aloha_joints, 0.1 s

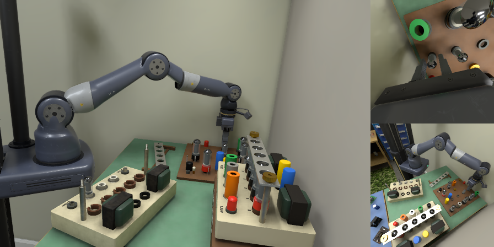R joints 7 69 32 0 79 25, 711 -77 844, 0 0 -100, -52 -85 0, 33. Torso joints 449. Base. Camera 33 -991 1255, 44 85 -29, 89 -44 7
[0.120, 1.207, 0.556, 0.004, 1.374, 0.431, 0.30, 0.449, 0.000, 0.000, 0.000]

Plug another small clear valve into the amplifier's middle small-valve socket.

[0.121, 1.210, 0.549, 0.003, 1.378, 0.430, 0.00, 0.449, 0.000, 0.000, 0.000]
